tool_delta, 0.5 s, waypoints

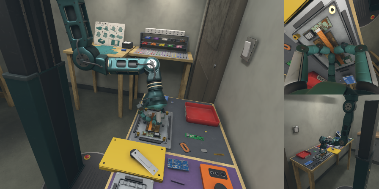R 72 433 546, 0 100 0, -31 0 95, 11, tips 0 -13 135, 13 8 135, -11 6 135. Base. Camera 1305, 3 48 88, 100 -6 0

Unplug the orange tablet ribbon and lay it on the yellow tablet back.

R547459494499499566489t500501499i497497498m503498498 B500500500
